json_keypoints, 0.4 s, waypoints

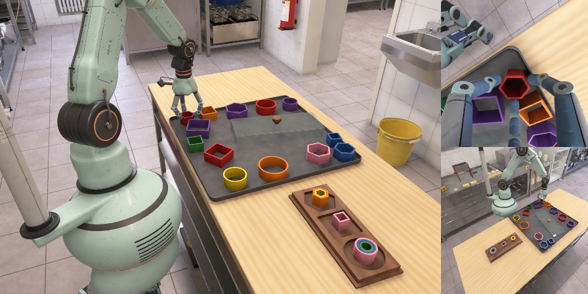R 103 -427 46, 0 0 -100, 7 -100 0, 53, tips 0 -34 146, 30 17 147, -30 17 146. Base. Camera -838 340 705, 58 -59 -56, -72 -70 -1
{"arm": {"points": [102.7, -427.0, 166.2, 100.1, -390.0, 46.3, 105.0, -463.0, 46.1], "thumb": [0.0, -34.2, 146.5], "index": [30.3, 17.2, 146.7], "middle": [-30.0, 17.5, 146.3]}, "base": [0.0, 0.0, 0.000]}

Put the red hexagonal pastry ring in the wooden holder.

{"arm": {"points": [102.7, -427.1, 162.6, 101.0, -401.7, 42.6, 104.4, -452.0, 42.6], "thumb": [0.0, -21.3, 142.9], "index": [13.2, 7.7, 141.5], "middle": [-14.8, 8.6, 141.2]}}
